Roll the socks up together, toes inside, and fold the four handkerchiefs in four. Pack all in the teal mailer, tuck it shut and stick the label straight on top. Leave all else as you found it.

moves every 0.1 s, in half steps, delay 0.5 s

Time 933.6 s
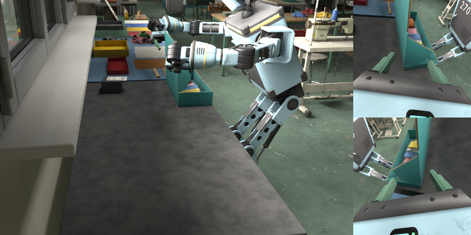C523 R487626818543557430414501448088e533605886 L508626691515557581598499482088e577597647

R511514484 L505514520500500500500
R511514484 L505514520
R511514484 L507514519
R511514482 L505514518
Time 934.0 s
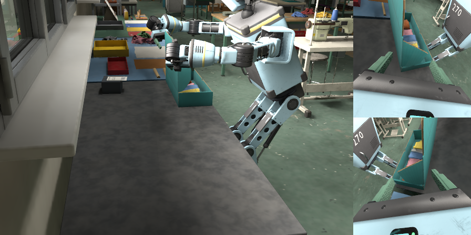C523 R489624818549556433418504443098e532605884 L510624692521556580597497477098e575596648

R511512484 L505512518
R507506492 L503508511
R502502499
hold
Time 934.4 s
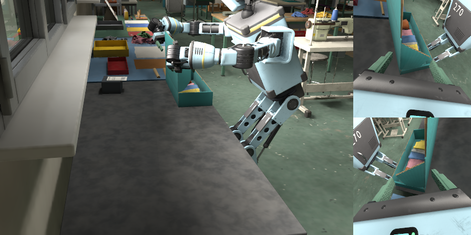C523 R492627814549556433418504444098e533607885 L511627697522556580597496477098e576597648

hold
R500500500498500499494 L500500500500500500494
hold
R500500500500500500494 L500500500500500500494
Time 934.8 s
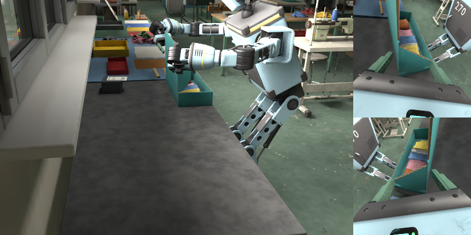C523 R494629811549556433418504444098e533608885 L512629700522556580597496477098e577598647

R500500500500500500494 L500498500500500500494
R500500500500498500494 L500498500500500500494
R500500500500500500494 L500500500500500500494
L500500500500500500494
R500500500500500500494 L500500500500500500494
